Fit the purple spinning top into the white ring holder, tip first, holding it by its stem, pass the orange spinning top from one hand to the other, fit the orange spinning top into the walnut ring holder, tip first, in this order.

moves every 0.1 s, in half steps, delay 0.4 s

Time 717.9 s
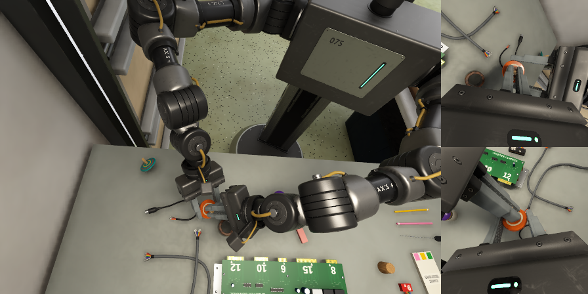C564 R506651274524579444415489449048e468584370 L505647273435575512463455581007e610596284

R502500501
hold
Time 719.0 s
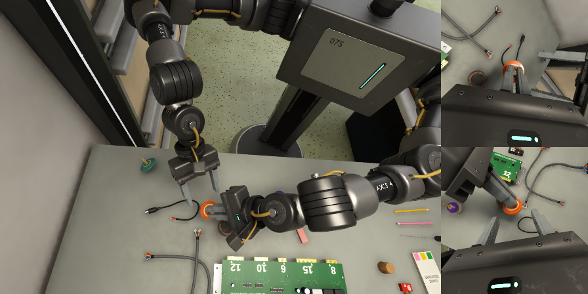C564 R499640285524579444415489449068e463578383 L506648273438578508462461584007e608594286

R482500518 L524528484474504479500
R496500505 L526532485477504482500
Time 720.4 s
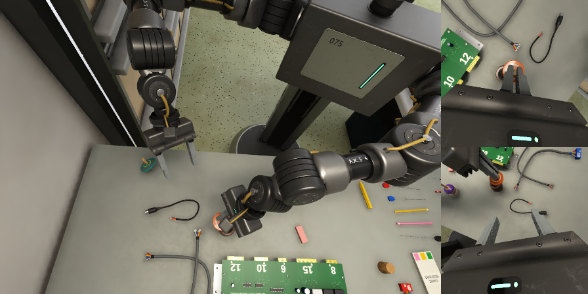C564 R486639298524579444415489449068e459581398 L515659268461591485461498592007e602591292

L507530499
L502528501
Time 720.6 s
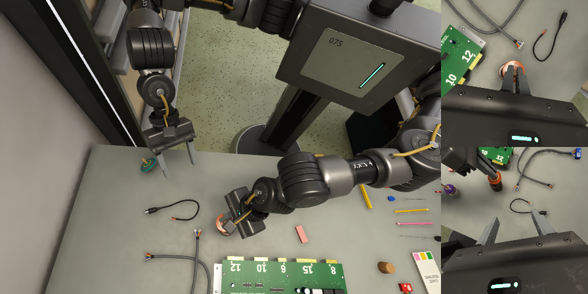C564 R486639298524579444415489449068e459581398 L518661266461591484461499592007e605592288

L500524500
L500518500
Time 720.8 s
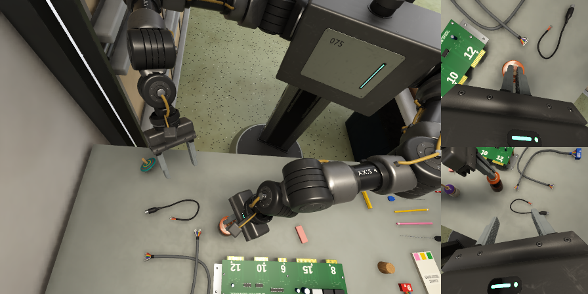C564 R487639298524579444415489449068e459581398 L520664265461591484461499592007e607594287

L500512500
L500506500
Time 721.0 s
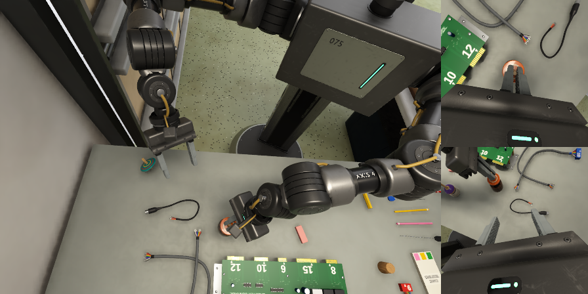C564 R486639298524579444415489449068e459581398 L520667266461591484461499592007e607596286

L500504500500498500521
hold
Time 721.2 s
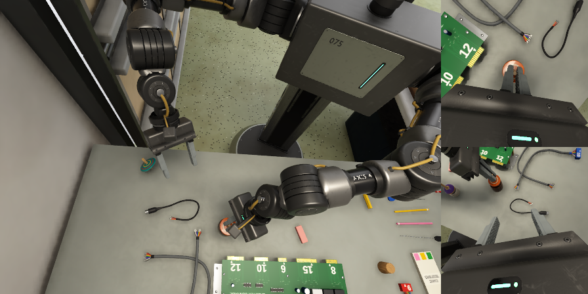C564 R486639298524579444415489449068e459581398 L520669266461591484461499592007e607597286

L500504500500500500500
L500504500
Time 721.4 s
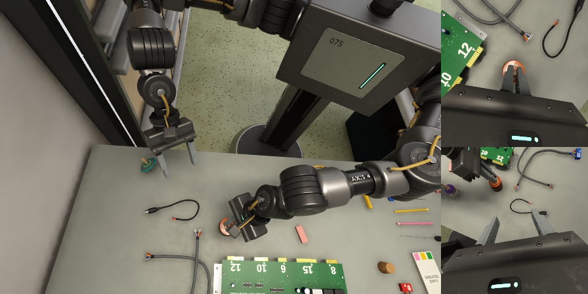C564 R487639298524579444415489449068e459581398 L520669266461591484461499592007e607597286

hold
hold
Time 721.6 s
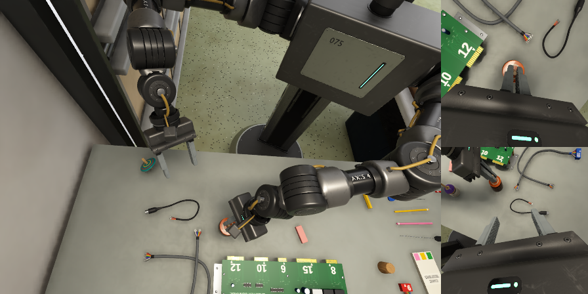C564 R487639298524579444415489449068e459581398 L520669266461591484460499592009e607597286

hold
hold
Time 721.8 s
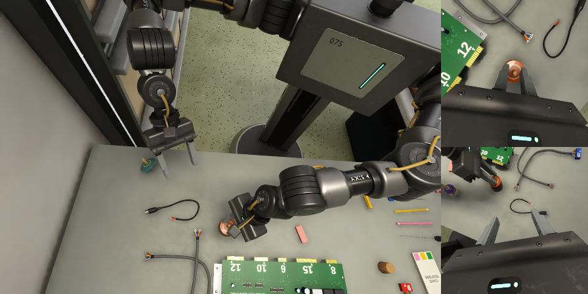C564 R486639298524579444415489449068e459581398 L520670266461591484461499592028e607598286

L506478500
L514454503499500502532
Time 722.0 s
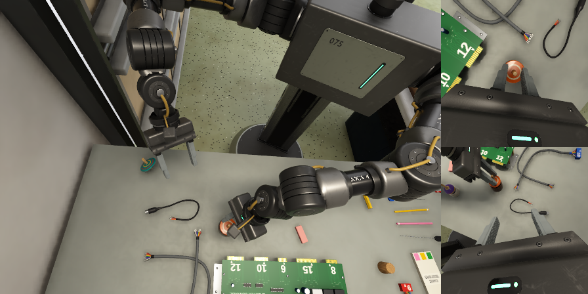C564 R486639298524579444415489449068e459581398 L520670266461591484461499592028e607598286

L523430507
L528418511
L528412511
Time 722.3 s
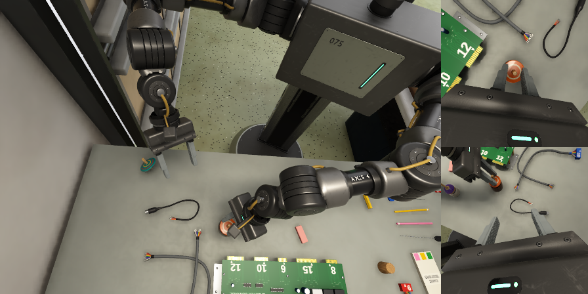C564 R486639298524579444415489449068e459581398 L520670266461591484461499592028e608597286

L526412511
L524426510
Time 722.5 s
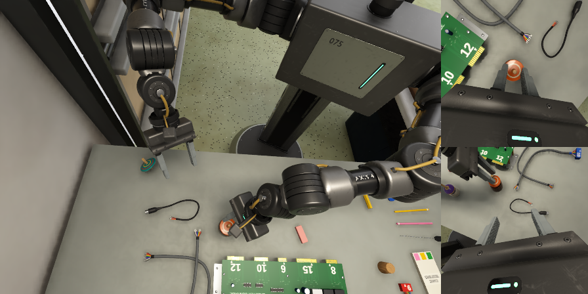C564 R486639298524579444415490449068e459581398 L521666266460590484461499592029e609595285

L519446508
L512470503
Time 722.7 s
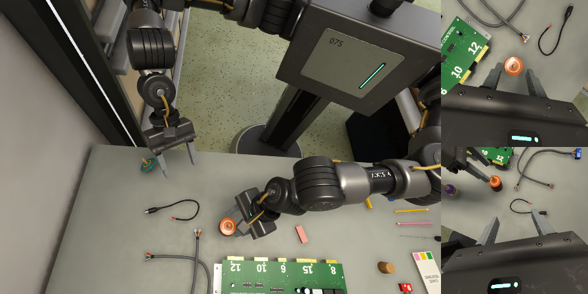C564 R487639298524579444415489449068e459581398 L525656267460590483461499592060e614588282

L504488500
hold
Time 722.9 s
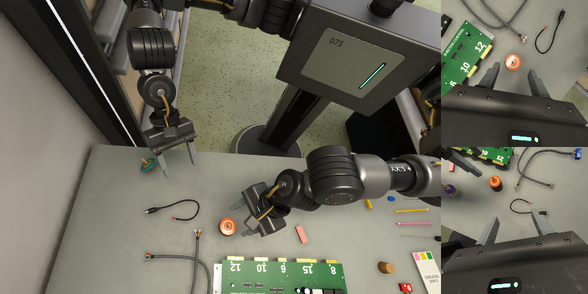C564 R486639298524579444415489449068e459581398 L527648268460590483461499592060e616583281

hold
hold
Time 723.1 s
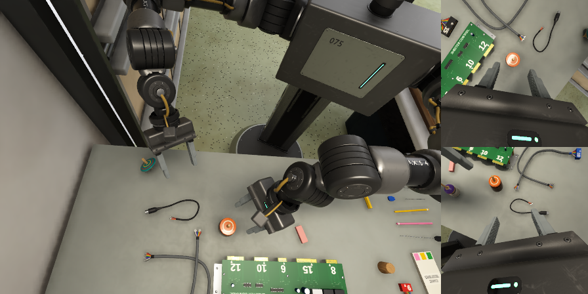C564 R486639298524579444415489449068e459581398 L529643269460590484461499592060e617581281

hold
hold
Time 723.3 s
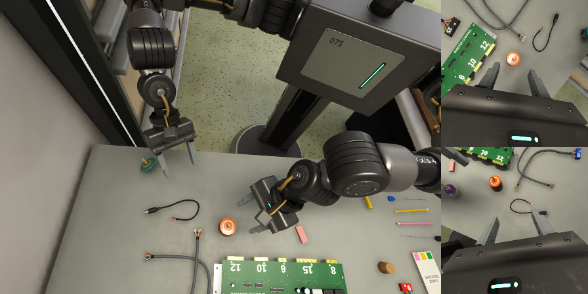C564 R487639298524579444415489449068e459581398 L529642269460590484461499592060e617580281

hold
hold
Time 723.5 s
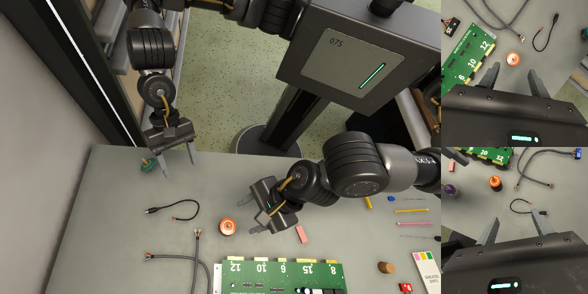C564 R486639298524579444415489449068e459581398 L529642269460590484461499592060e617580281

hold
hold
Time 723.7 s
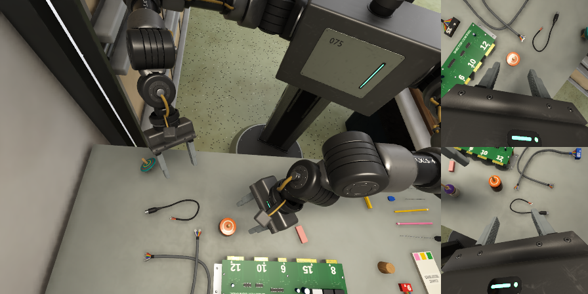C564 R486639298524579444415489449068e459581398 L529642269460590484461499592060e617580281

hold
hold
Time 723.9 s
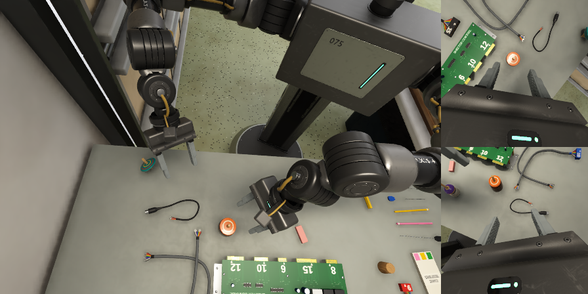C564 R486639298524579444415489449068e459581398 L529642269460590484461499592060e617580281

hold
hold
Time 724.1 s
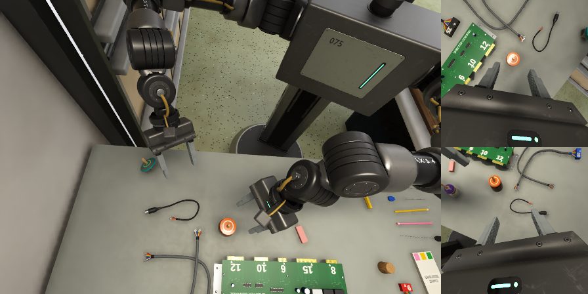C564 R486639298524579444415489449068e459581398 L529642269460590484461499592060e617580281

done
